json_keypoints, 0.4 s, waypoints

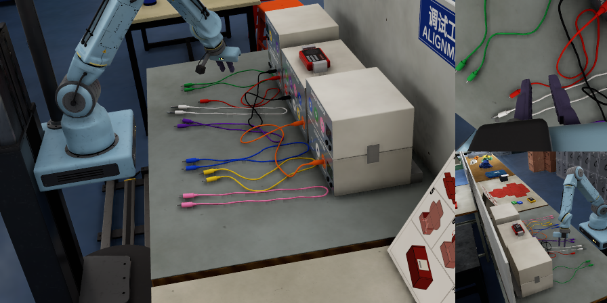R 513 217 116, 23 33 -92, 82 -57 0, 24. Base. Camera 380 -1637 889, 5 86 -51, 99 -13 -11
{"arm": {"points": [484.9, 177.9, 226.3, 494.6, 229.9, 116.4, 530.9, 204.9, 116.6]}, "base": [0.0, 0.0, 0.000]}

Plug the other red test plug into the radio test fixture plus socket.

{"arm": {"points": [484.7, 162.5, 221.1, 459.7, 209.9, 111.5, 503.8, 212.6, 111.5]}, "base": [0.1, 0.4, 0.000]}
